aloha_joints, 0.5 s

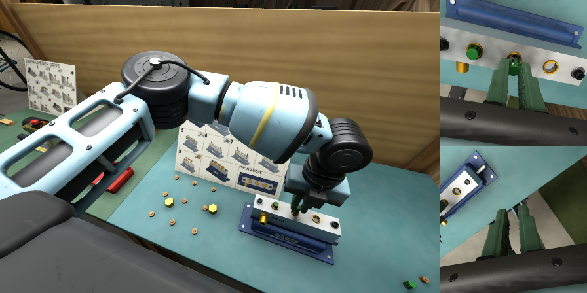R joints 129 63 -80 125 114 -107 91, 350 -282 320, 0 -1 -100, -42 -91 0, 13. L joints 122 -3 -104 87 104 -77 87, 413 -91 154, 0 0 -100, 0 -100 0, 13. Torso joints 463. Base. Camera 156 28 546, 69 25 -68, 34 -94 0
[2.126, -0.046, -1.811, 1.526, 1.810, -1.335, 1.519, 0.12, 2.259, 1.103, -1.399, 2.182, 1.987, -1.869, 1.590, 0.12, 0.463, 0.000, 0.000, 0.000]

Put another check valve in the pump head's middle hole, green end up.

[2.096, -0.051, -1.831, 1.525, 1.781, -1.315, 1.519, 0.22, 2.259, 1.103, -1.399, 2.182, 1.987, -1.869, 1.590, 0.12, 0.463, 0.000, 0.000, 0.000]
